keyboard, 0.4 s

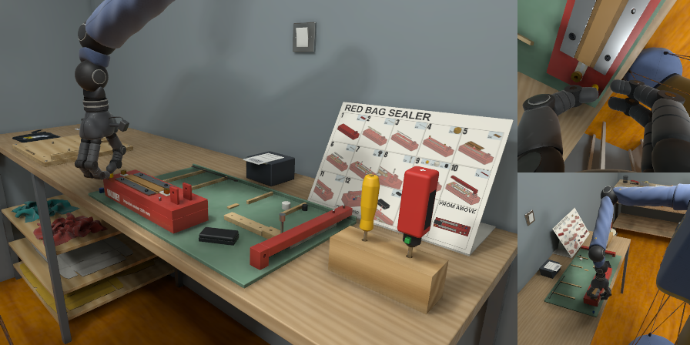R -416 325 1004, 0 100 5, -32 4 -95, 16, tips 0 -20 158, 15 19 160, -15 18 160. Camera 406, 0 30 95, 100 0 0

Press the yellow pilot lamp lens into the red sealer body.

> f6
